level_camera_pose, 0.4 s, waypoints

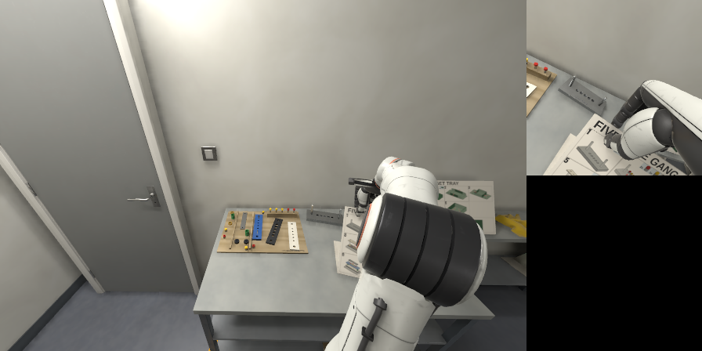R 420 499 618, 0 100 0, 25 0 97, 0, tips 22 57 176, 23 80 178, 9 62 94, -14 58 83, -30 58 75. Base. Camera 756, 0 46 89, 100 0 0
R605625404500600500525500597000t500500500i500500500m500500500r500500500l500500500 B500500500

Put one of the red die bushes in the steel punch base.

R603624398500600500518500598000t501507498i501494498m500501496r500502497l500501497
